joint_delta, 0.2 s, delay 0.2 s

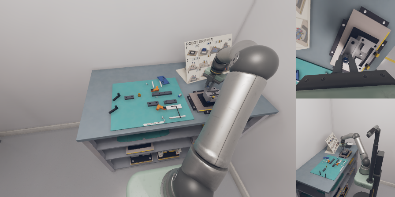R joints 42 40 12 81 -9 60 31, 538 -337 97, 0 0 -100, -86 -50 0, 16. Torso joints 532. Base. Head -9 49. Camera 10 138 661, 65 -10 -75, -15 -99 0

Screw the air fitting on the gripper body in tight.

R418497372498595498975493 B500500500 E499500
